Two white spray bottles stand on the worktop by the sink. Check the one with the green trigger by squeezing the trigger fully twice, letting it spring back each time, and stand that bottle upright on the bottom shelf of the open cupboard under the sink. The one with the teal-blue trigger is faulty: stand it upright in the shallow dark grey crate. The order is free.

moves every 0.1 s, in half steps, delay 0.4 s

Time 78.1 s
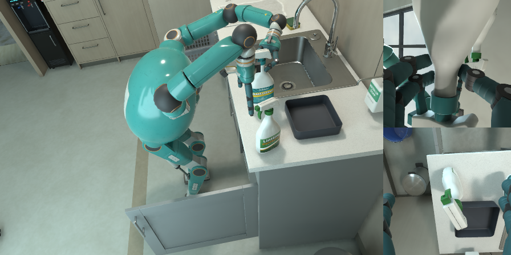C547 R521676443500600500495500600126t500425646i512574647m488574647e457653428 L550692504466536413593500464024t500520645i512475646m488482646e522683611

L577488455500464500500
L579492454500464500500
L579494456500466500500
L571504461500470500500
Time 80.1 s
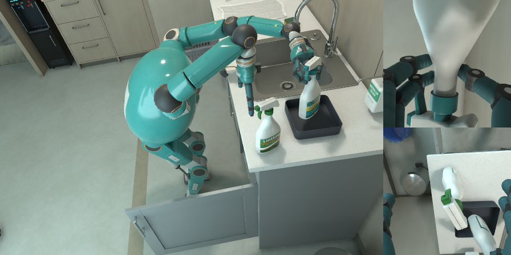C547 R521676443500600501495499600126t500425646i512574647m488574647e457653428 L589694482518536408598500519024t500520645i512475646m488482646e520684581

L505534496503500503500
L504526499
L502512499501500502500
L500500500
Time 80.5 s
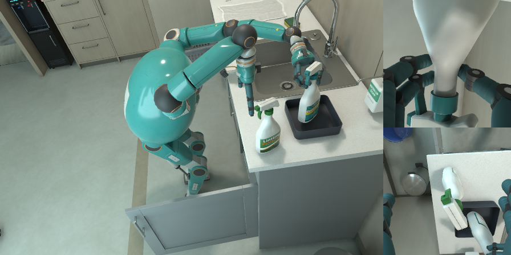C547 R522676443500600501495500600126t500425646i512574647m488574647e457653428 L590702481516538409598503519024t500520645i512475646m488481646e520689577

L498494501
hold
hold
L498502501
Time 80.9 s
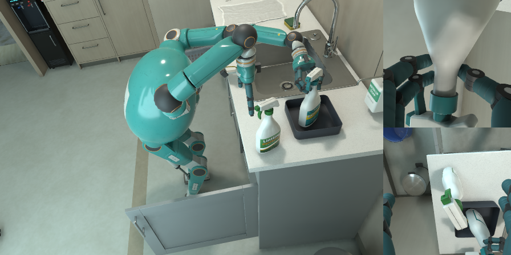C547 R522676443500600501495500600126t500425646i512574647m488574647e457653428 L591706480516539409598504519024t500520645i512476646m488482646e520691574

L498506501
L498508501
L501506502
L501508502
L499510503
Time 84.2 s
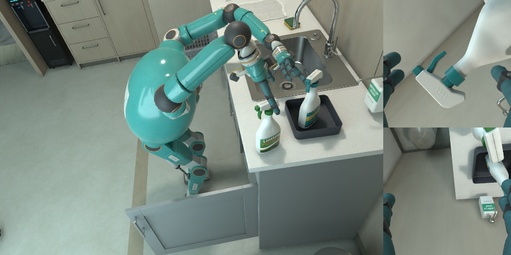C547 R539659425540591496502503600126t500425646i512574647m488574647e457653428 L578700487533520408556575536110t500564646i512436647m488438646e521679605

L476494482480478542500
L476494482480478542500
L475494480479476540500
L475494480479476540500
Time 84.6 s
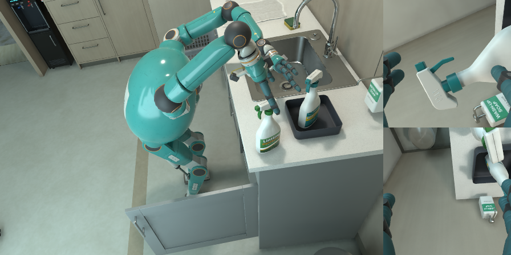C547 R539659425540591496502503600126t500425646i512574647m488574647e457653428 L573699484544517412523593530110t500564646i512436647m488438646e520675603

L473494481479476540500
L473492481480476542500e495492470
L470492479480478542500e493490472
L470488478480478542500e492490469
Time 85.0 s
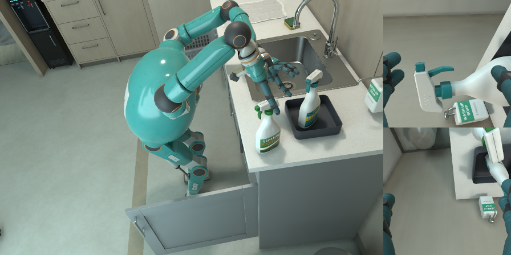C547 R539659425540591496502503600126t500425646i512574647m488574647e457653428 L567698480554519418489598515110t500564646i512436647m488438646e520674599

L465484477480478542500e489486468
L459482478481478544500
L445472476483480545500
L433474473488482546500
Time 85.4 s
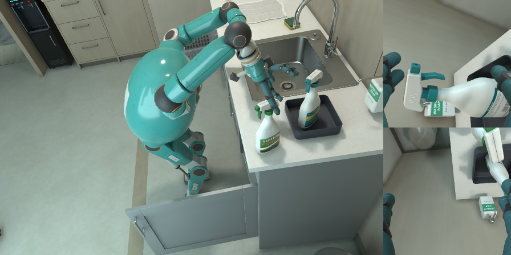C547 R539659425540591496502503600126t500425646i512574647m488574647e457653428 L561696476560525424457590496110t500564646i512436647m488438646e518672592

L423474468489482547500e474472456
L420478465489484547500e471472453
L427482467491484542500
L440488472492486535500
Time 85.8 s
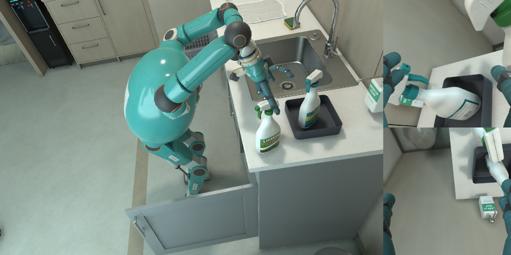C547 R539659425540591496502503600126t500425646i512574647m488574647e457653428 L551692471562536430432569476110t500564646i512436647m488438646e515668585

L455494479493488526500
L471496488495492519500
L486498493497496510500
hold
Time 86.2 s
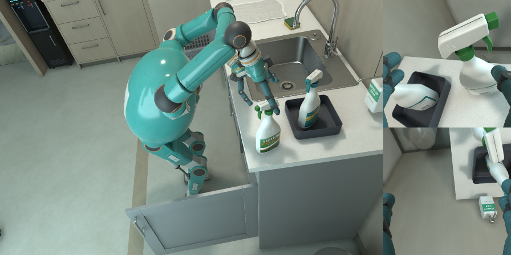C547 R539659425540591496502503600126t500425646i512574647m488574647e457653428 L535688464556550434417541462110t500564646i512436647m488438646e509664575

hold
hold
hold
hold
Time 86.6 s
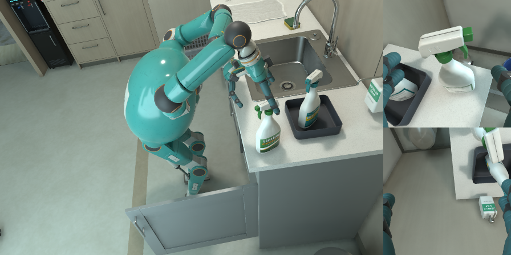C547 R539659425540591496502503600126t500425646i512574647m488574647e457653428 L529688461553555435415530456110t500564646i512436647m488438646e508664572

L502502499
hold
L502500499
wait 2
L513510490i500501500
L526520479
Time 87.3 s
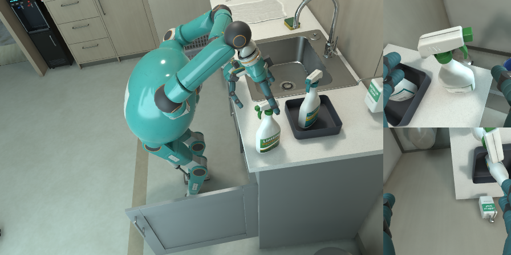C547 R539659425540591497502503600126t500425646i512574647m488574647e457653428 L530688461553555435415531456110t500564646i512436647m488438646e508664572

L532526472
L531524470
L528524472
L522522474
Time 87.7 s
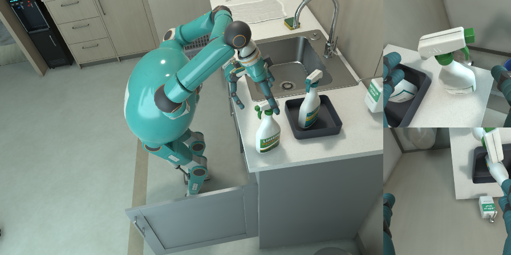C547 R539659425540591496502503600126t500425646i512574647m488574647e457653428 L532690459553555435415530456110t500564646i512437647m488438646e509666570

L517518478
L514516481e494508485
L508510488
hold
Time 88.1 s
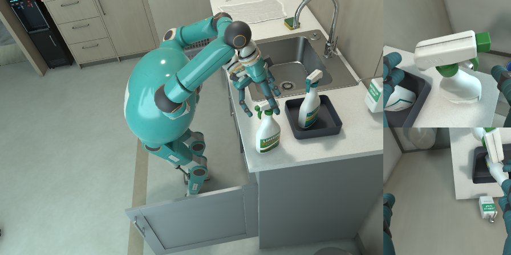C547 R539659425540591496502503600126t500425646i512574647m488574647e457653428 L538695453553555435415530457110t500564646i512437647m488438646e508671565

hold
hold
hold
hold
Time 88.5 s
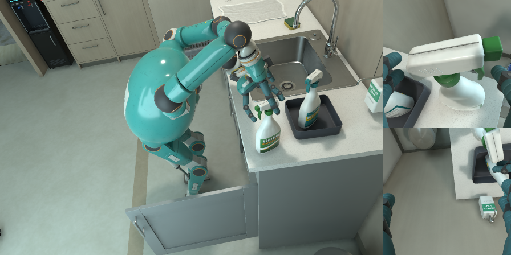C547 R539659425540591496502503600126t500425646i512574647m488574647e457653428 L540697450553555435415531456110t500564646i512437647m488438646e507672562

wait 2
Lt500495500i500504500m500506500
hold
Li500504500m500506500
Lt500497500i500504500m500506500
Li500504500m500506500
Lt500498500i500504500m500506500
Lt500497500i500504500m500506501
Lt500496500i500504500m500506501
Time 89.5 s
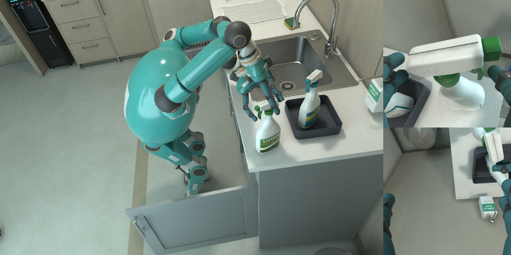C547 R539659425540591497502503600126t500425646i512574647m488574647e457653428 L540697450553554435415531456099t500559646i512442647m488445646e507672562

Lt500496500i500504500m500505500
Lt500496500i500504500m500500499
L497500499t500496500i500504500m500499500
Lt500496500i500505500
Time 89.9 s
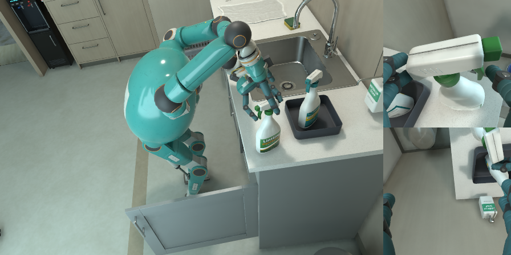C547 R539659425540591497502503600126t500425646i512574647m488574647e457653428 L540697451553554435415531456090t500556646i512447647m488451647e507672562

Li500503500m500505500
Lt500487500i500511500m500514500
Lt500477498i500519499m500521498
Lt500473497i500521498m500522498
Lt500473497i500522498m500523498
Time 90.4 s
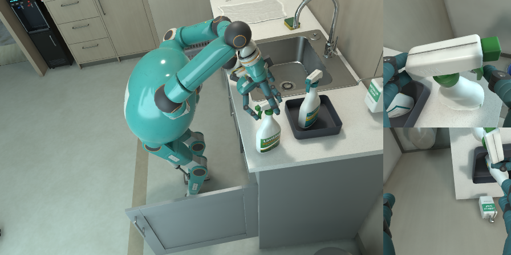C547 R539659425540591497502503600126t500425646i512574647m488574647e457653428 L540697451553554435415530456085t500552646i512450647m488450647e507672562

L498498501499500503500t500474496i500521498m500522498
L500498500t500474495i500521497m500521497
Li500520498
hold
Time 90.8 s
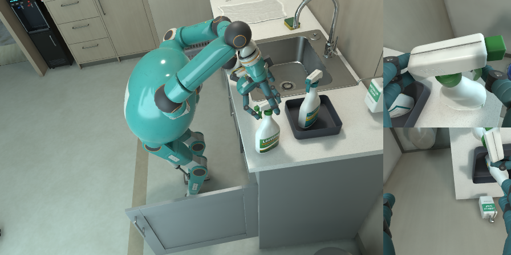C547 R539659425540591497502503600126t500425646i512574647m488574647e457653428 L540697450553554435416531457073t500546646i512455646m488457646e507672562

Lt500487499i500510500m500510500
Lt500501500i500501500m500501500
Lt500502500i500499500m500499500
Lt500501500i500498500m500498500
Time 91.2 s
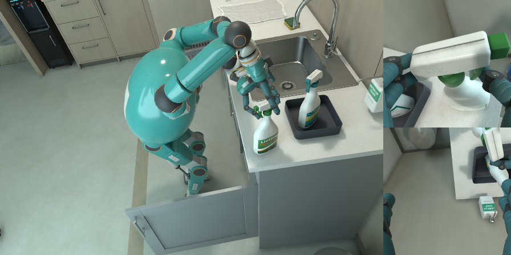C547 R539659425540591497502503600126t500425646i512574647m488574647e457653428 L540697450553555435415531457070t500545646i512457646m488459646e507672562

L503502503500500500500t500499501i500498500m500498500
L503500501t500501501i500494500m500493500
Lt500510501i500487500m500486500
Lt500511500
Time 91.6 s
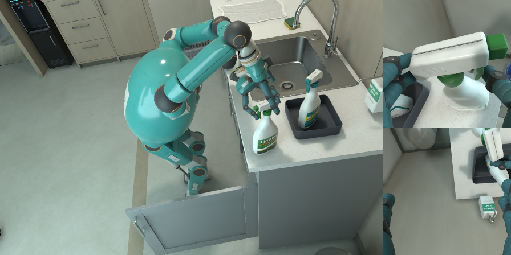C547 R539659425540591496502503600126t500425646i512574647m488574647e457653428 L540697450553555435415530457081t500552645i512453646m488455646e507673562

Lt500505499i500494500m500494500
Lt500499499
Li500501500m500501500
Lt500498500
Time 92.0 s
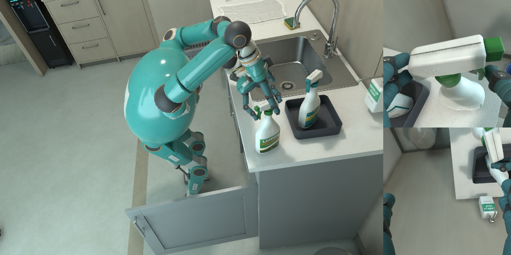C547 R539659425540591496502503600126t500425646i512574647m488574647e457653428 L540697450553555435415530457099t500559646i512444647m488444647e508673562

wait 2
Lt500496500i500505500m500505500
hold
Li500505500m500505500
Lt500498500i500505500m500505500
Lt500498500i500505500m500505500
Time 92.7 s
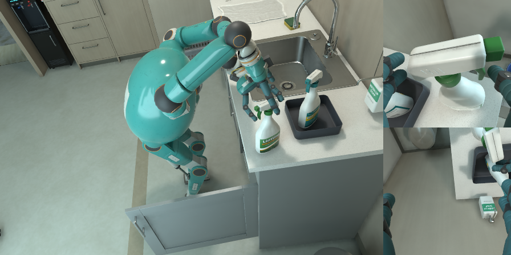C547 R539659425540591497502503600126t500425646i512574647m488574647e457653428 L540697450553555435415530457100t500559645i512442647m488442647e507673562

Lt500497500i500505500m500505500
Lt500496500i500505500m500505500
Lt500496500i500505500m500505500
Lt500501500i500501500m500505500
Lt500495500i500504500m500503500
Lt500484500i500511500m500510500
Lt500474499i500519499m500518499
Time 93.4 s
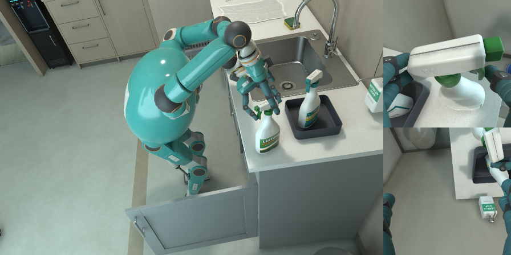C547 R539659425540591496502503600126t500425646i512574647m488574647e457653428 L540697450553555435415530457085t500554645i512451647m488453647e507673562

Lt500472497i500521498m500521498
Lt500472496i500523497m500523497
Lt500474496i500523497m500522497
Lt500474496i500523497m500521497
hold
Lt500487499i500511499m500510499
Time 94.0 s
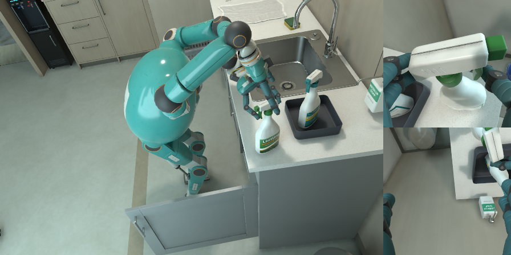C547 R539659425540591497502503600126t500425646i512574647m488574647e457653428 L541697450553555435415531457071t500545645i512457646m488459646e507672562

Lt500500499i500499500m500499500
Lt500501500i500498500m500498500
Lt500501500i500498500m500498500
Lt500499501i500499500m500499500
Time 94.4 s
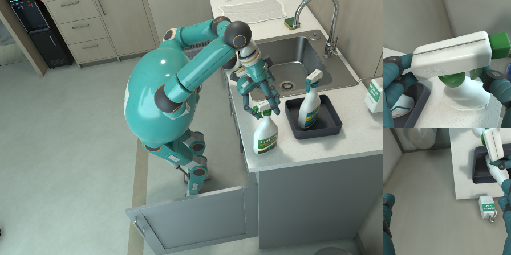C547 R539659425540591496502503600126t500425646i512574647m488574647e457653428 L540697450553554435415531457071t500546646i512457646m488459646e507672562

Lt500502501i500495500m500494500
Lt500508501i500487500m500486500
Lt500509500
Lt500505500i500494500m500493500
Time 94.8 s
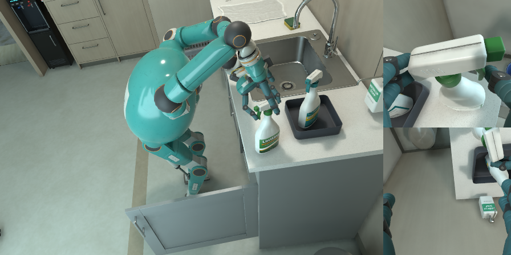C547 R539659425540591496502503600126t500425646i512574647m488574647e457653428 L540697450552555435415530457085t500554645i512452646m488453646e507673562

Lt500500499m500499500
Lt500498500
hold
hold
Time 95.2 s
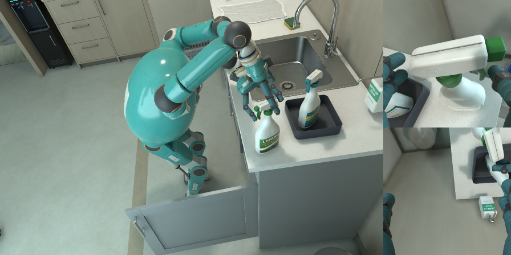C547 R539659425540591496502503600126t500425646i512574647m488574647e457653428 L540697450553555435415530457105t500562646i512441646m488440647e508673562

hold
L500508500498500505500
L500516500496500510500
L503524501493500514500
L501526502491500516500
L501526502490500519500
L502526499490500519500
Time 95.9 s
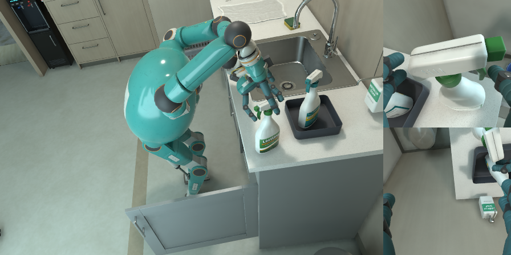C547 R539659425540591497502503600126t500425646i512574647m488574647e457653428 L540698450551555434414527456103t500560646i512441646m488441647e508674563

L503526501491500516500
L503526501493500516500
L503520501494500513500
L500516500495500509500
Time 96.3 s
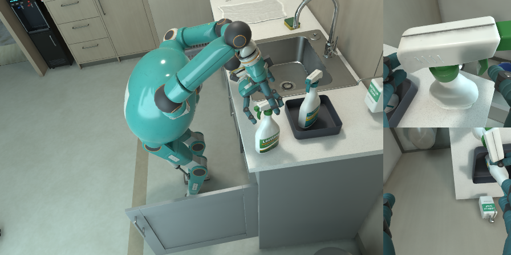C547 R539659425540591497502503600126t500425646i512574647m488574647e457653428 L540704450544557431412513455103t500560646i512441646m488441647e512680565

L500508500496500506500
L500502500499500503500
hold
hold
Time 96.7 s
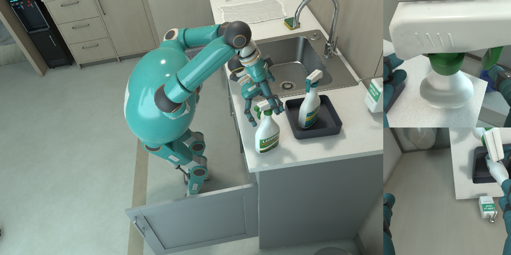C547 R539659425540591497502503600126t500425646i512574647m488574647e457653428 L541709450538557428411502454103t500560646i512441646m488441647e514684567

L500500500t500497500i500505500m500504500
Lt500496500i500506500m500505500
Lt500496500i500506500m500505500
Lt500497500i500506500m500505500
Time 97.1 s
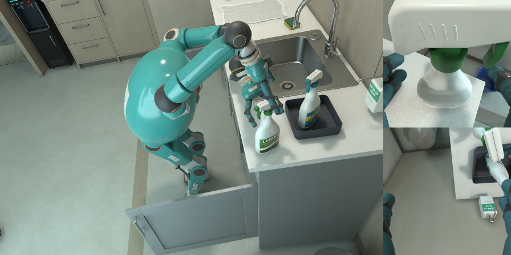C547 R539659425540591497502503600126t500425646i512574647m488574647e457653428 L541709450537557427411500454102t500560646i512441646m488441647e515685567

Lt500498500i500506500m500505500
Lt500498500i500506500m500505500
Lt500497500i500506500m500505500
Lt500496500i500506500m500505500
Lt500496500i500506500m500505500
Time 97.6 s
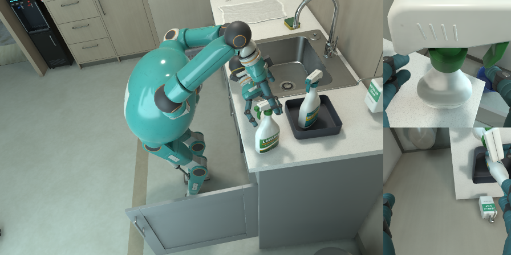C547 R539659425540591496502503600126t500425646i512574647m488574647e457653428 L541709450537557427411500454091t500556646i512449646m488447647e515685567

Lt500496500i500505500m500505500
Lt500496500i500505500m500505500
Lt500496500i500505500m500505500
Lt500496500i500505500m500505500
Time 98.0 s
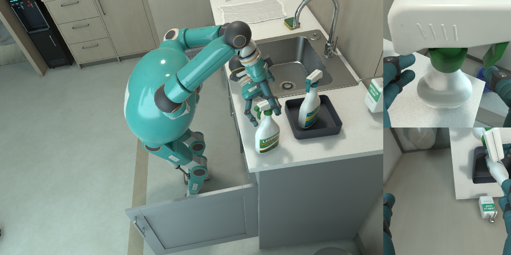C547 R539659425540591496502503600126t500425646i512574647m488574647e457653428 L541709450537557427411500454081t500552646i512456646m488453647e515685567

Lt500496500i500505500m500505500
Lt500496500i500505500m500505500
Lt500495500i500505500m500505500
Lt500495500i500505500m500505500
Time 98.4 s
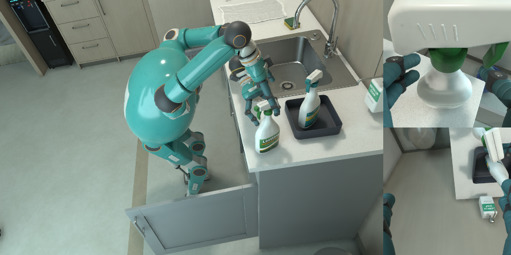C547 R539659425540591496502503600126t500425646i512574647m488574647e457653428 L541709451537557427411500454070t500547646i512462646m488459647e515685567

Lt500495500i500505500m500505500
Lt500495500i500505500m500505500
Lt500495500i500505500m500505500
Lt500495500i500505500m500505500
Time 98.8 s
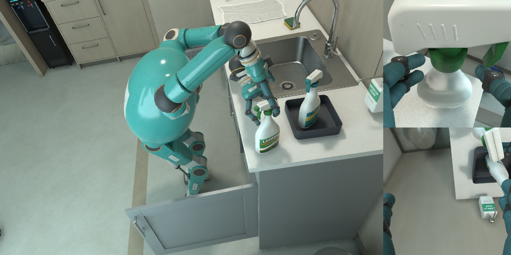C547 R539659425540591496502503600126t500425646i512574647m488574647e457653428 L541709451537557427411500454059t500542646i512467646m488464647e515685567

Lt500495500i500505500m500505500
Lt500495500i500504500m500505500
Lt500495500i500504500m500502500
Lt500495500i500504500m500500499
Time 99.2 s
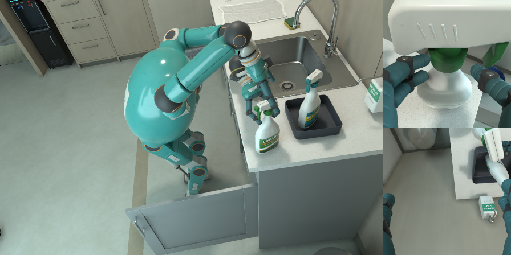C547 R539659425540591496502503600126t500425646i512574647m488574647e457653428 L541709451537557427411500454048t500536646i512473646m488470647e515685567

Lt500495500i500504500m500499500
Lt500495500i500504500
Lt500495500i500499500
Lt500495500i500499500
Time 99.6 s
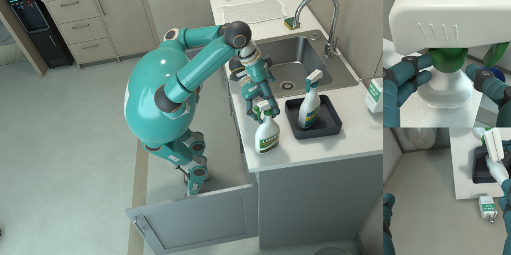C547 R539659425540591496502503600126t500425646i512574647m488574647e457653428 L541709451537557427411500454038t500530646i512478646m488473647e515685567

Lt500495500
Lt500495500
Lt500496499i500504499m500504499
Lt500490496i500510497m500510497
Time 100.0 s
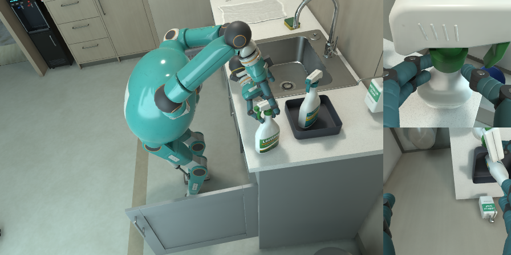C547 R539659425540591496502503600126t500425646i512574647m488574647e457653428 L541709451537557427411500454031t500523646i512478647m488472647e515685567

Lt500484493i500515495m500515496
Lt500483493i500515495m500515496
Lt500482493i500515495m500515496
Lt500482492i500515495m500515496
Lt500481492
Li500516495m500516496
E500502
Lt500480492 E503518
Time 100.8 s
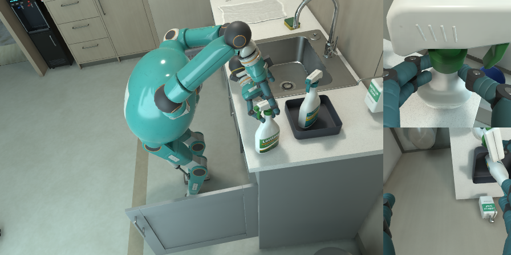C547 R539659425540591497502503600126t500425646i512574647m488574647e457653428 L541709450537557427411500454026t500520645i512480646m488474646e515685567

E509548
E515581
E520606
E521614
E519603
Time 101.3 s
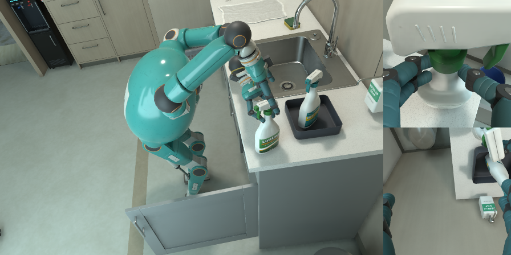C547 R539659425540591497502503600126t500425646i512574647m488574647e457653428 L541709450537557427411500454026t500520645i512480646m488474646e515685567

E514575
hold
hold
hold
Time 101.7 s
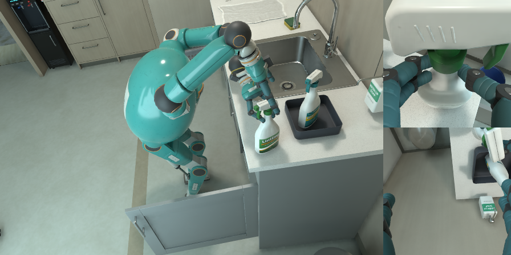C547 R539659425540591497502503600126t500425646i512574647m488574647e457653428 L541709450537557427411500454026t500520645i512480646m488474646e515685567

hold
hold
hold
hold
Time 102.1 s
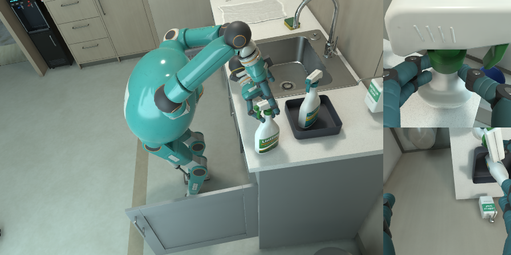C547 R539659425540591497502503600126t500425646i512574647m488574647e457653428 L541709450537557427411500454026t500520645i512480646m488474646e515685567

R498494500500500498500 L500494500t500478490i500518493m500518495e501510498
R496476501e484470508 L498476500500500498500t500477489i500519492m500519494e502528491
R492456500501500498500e472438518 L496452499499500496500e494532485
R490442502e469422524 L494430500m500518494e480518480
R492446502500500498500e478424526 L495434503500500498500e474512478
R500452500e483428529 L500444502e467508477
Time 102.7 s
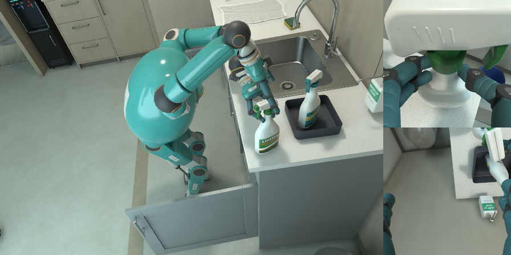C547 R538658424541591497502503600126t500425646i512574647m488574647e456651429 L541709450538558428411501454025t500520645i512480646m488475646e515688566

R508470500500500502500e490436525 L504464501498500500500e463512478
R515494502501500504500e497448519 L504490501499500504500e462522479
R513508503e501474512 L504504501e475528484
R506510500 L502508501499498502500
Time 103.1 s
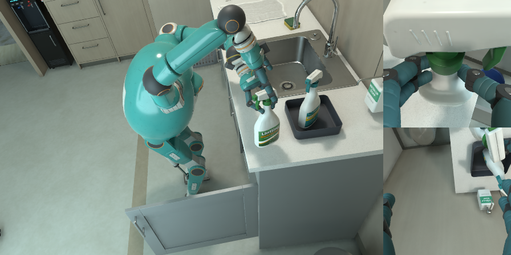C547 R537645424543590496503503600126t500425646i512574647m488574647e451634435 L540695451539557427411502455025t500520645i512480646m488475646e509690561

hold
R498492500500500498500
hold
L486494502500504500500
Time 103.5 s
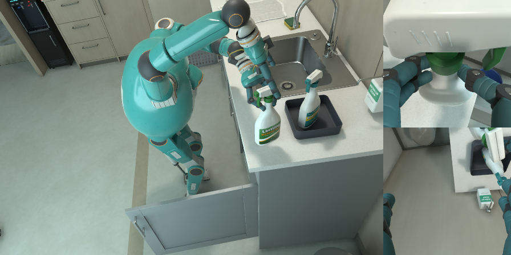C547 R539646425540592497503502600126t500425646i512574647m488574647e451628438 L541696451537558428411500454025t500520645i512480646m488475646e504696558

L473496501500510500500
L453498502500516500500
R498498500 L429500504498524500500
L410504505498530500500
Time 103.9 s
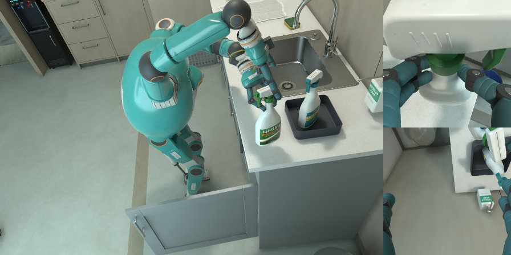C547 R539645425541591497503503600126t500425646i512574647m488574647e451628438 L540695451537558427411500455025t500520645i512480646m488475646e504695558

L401510509500534500500
L400518513500536500500
L403528517500538500500e501540518
L410542519500534500500e499546521
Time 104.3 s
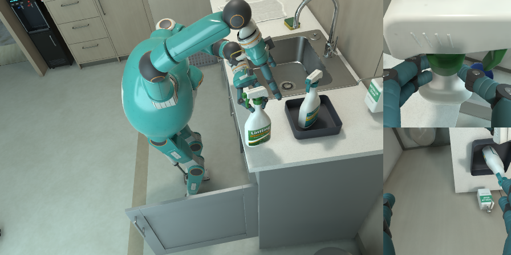C547 R539645425541591497503503600126t500425646i512574647m488574647e451628438 L526696451524557422404500470025t500519645i512480646m488475646e505701560

L418556519500530500500e495554522
L427570515500526500500e489560519
L438580508500522500500e484560517
L446586499500516500500e481558513
